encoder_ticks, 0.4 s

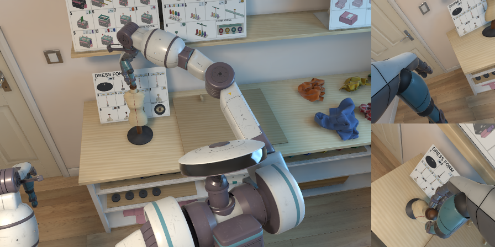R joints 141 2 -103 45 108 -90 36, 874 87 1200, -46 -4 -89, 88 7 -46, 36, tips 22 30 153, 34 86 154, 9 86 154. L joints 28 60 46 120 71 -103 7, 503 596 1106, 0 0 -100, -100 0 0, 119, tips 22 14 152, 30 -130 154, 6 -130 154. Torso joints 410. Base. Camera -305 301 2150, 63 -27 -73, -38 -92 1
3654,2074,875,2557,3272,1026,2463,36,22,30,153,34,86,154,9,86,154,2362,2733,2567,3411,2860,872,2131,119,22,14,152,30,-130,154,6,-130,154,410,0,0,2048

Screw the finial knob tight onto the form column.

3615,2036,953,2471,3288,1005,1865,36,22,30,153,34,87,155,9,86,155,2361,2731,2567,3411,2859,872,2130,119,22,14,152,30,-130,154,6,-130,154,411,0,0,2048
